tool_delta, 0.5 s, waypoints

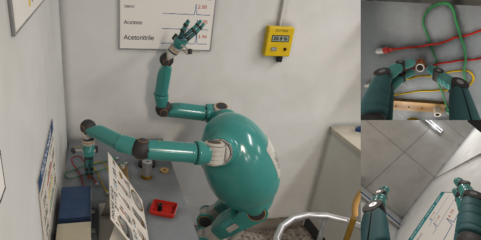R 91 316 1804, 52 -84 -13, 49 17 86, 126, tips 0 -75 146, 12 74 147, -12 74 147. L -368 1011 1528, 1 100 -4, -21 4 98, 23, tips 0 20 144, 12 -20 146, -12 -20 146. Base. Camera 1872, 3 42 91, 100 -8 0

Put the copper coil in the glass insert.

R500500500t500500500i500500500m500500500 L500500506500500500493t500497501i500504501m500505501
